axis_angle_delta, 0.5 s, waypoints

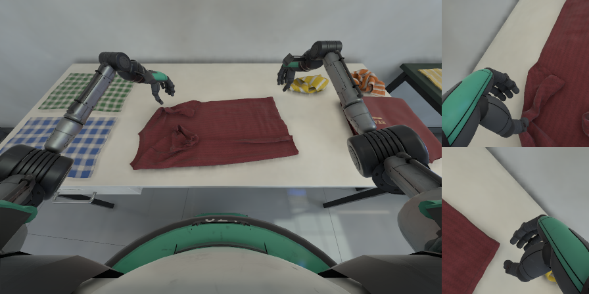R 682 -278 896, 1 0 -100, 98 20 1, 30, tips 15 24 124, 21 69 125, 4 70 125, -12 70 121, -28 72 109. L 612 234 890, 0 0 -100, -86 52 0, 47, tips 15 -16 124, 21 -78 125, 4 -78 125, -12 -78 122, -28 -80 109. Base. Head 0 54. Camera 107 0 1322, 51 0 -86, 0 -100 0

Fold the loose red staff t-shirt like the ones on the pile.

right position: 3.6 1.6 -3.5; rotation: 0.02 -0.42 -0.91 6.0; gripper: 3.1; thumb: 0.0 0.0 0.1; index: 0.0 0.1 0.0; ring: 0.0 0.0 0.0; little: 0.0 0.0 0.0
left position: 5.6 -3.1 -3.6; rotation: -0.04 -0.14 0.99 17.7; gripper: 3.4; thumb: 0.0 -1.0 -0.1; index: 0.0 0.7 0.0; middle: 0.0 0.5 0.0; ring: 0.0 0.4 0.0; little: 0.0 0.5 0.0
